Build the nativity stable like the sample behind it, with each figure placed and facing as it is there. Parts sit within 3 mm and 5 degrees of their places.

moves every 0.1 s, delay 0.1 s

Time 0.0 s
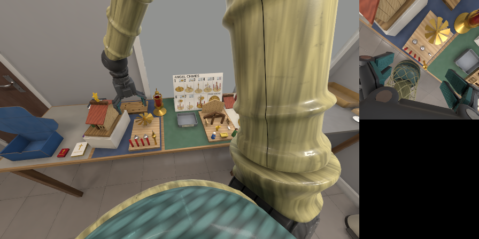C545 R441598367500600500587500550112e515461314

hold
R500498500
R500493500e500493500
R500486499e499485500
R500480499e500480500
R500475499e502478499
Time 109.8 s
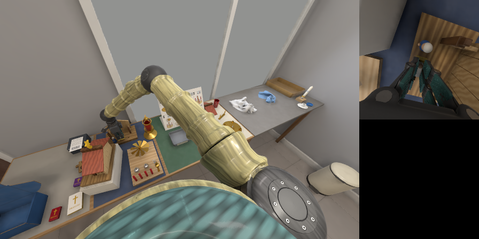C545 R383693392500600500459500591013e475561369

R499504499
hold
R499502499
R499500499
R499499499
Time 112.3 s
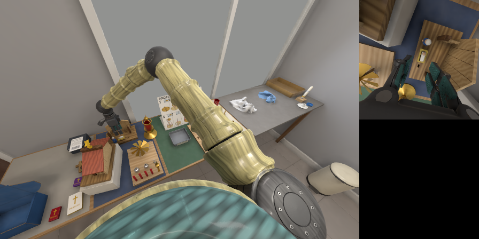C545 R389670390499600500460499592044e485542370

R552465489499511500500e542452501
R557473488499514499500e542455498
R560479488499516499500e541459496
R562484488499516499500e541462494
R563488488500516499500e539465492
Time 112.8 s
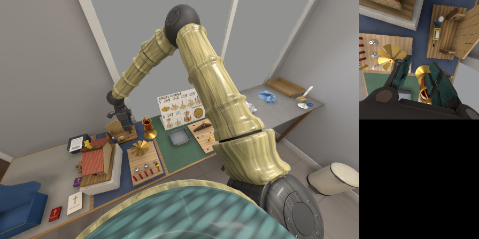C545 R417652384498600501481499598044e507515369

R563492488500516499500
R564494489499516499500
R564496490499516499500
R564498491499516499500e534477489
R564499493499516499500e534479489
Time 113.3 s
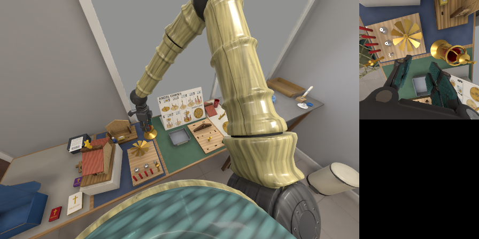C545 R451648378498600501511499599044e527497363

R564500496500515499500e534482489
R564501499500515499500
R564503503500516499500
R564503507500516499500
R564503509500516499500e538494493
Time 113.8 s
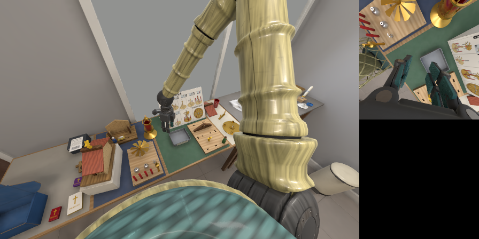C545 R486648377498600501540500592044e546487356

R564503510499516499500
R565503510499516499500
R564502508500516499500
R563501506501516499500e536495487
R564500505500516498500
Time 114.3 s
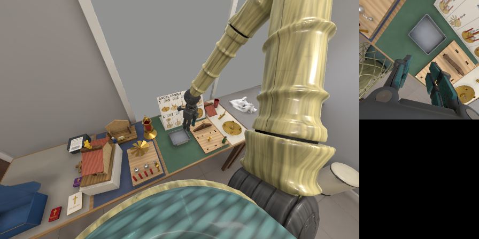C545 R520649381498600500565501576044e568485351

R565502504500516499500
R565505504500516499500
R564508504500515499500e534504488
R563511503500514498500e534508490
R562516503500512498500
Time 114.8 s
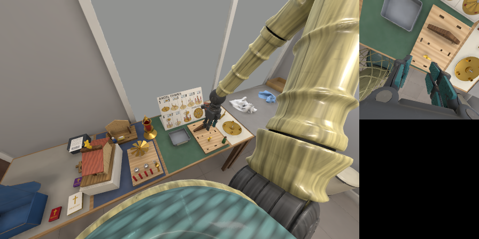C545 R556652383498600500584501554044e591485344

R560522503500509499500
R554533502500505499500
R546542502500503499500e514530519
R532549501e501534530
R518551501e488536537
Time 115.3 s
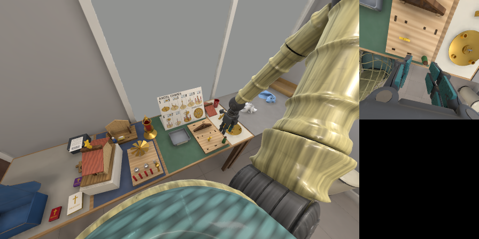C545 R585667385499600500591501541044e607497345

R508546500e478533538
R503538500501500499500e476527533
R501526499e479519524
R500516499e485513516
R500507499e491506508
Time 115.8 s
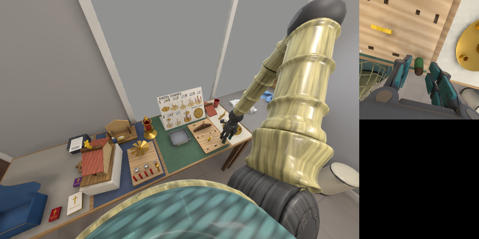C545 R591689384499600500591500541044e600514362

Re496502503
hold
hold
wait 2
R499499500
hold
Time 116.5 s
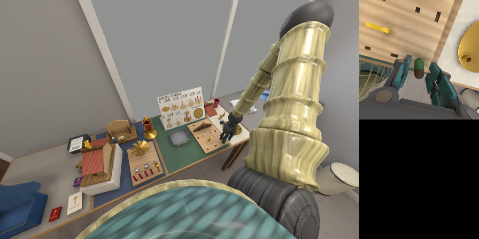C545 R591692385500600501591500541044e598515364

hold
hold
R499499499500500500460
R499499499500500500460
R500499500500500500460
hold
